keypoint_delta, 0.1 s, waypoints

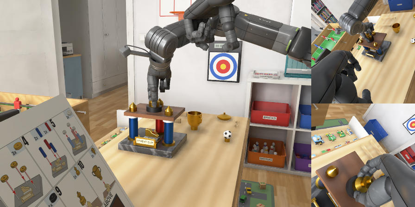R -6 226 900, -1 100 1, -5 -1 100, 27, tips 15 25 124, 24 66 125, 7 67 125, -10 43 56, -22 41 51. L 121 45 585, 12 99 7, 54 0 -84, 28, tips 16 -17 107, 16 -76 108, 6 -44 74, -10 -40 66, -21 -39 60. Base. Camera 1125, 0 25 97, 100 0 0

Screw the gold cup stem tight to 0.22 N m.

R501498502509500494492501502t500497500i500503500m500503500r500500500l501499501 L500500500498500505503500497t500501500i500500500m500500500r500500500l500500500 B500500500
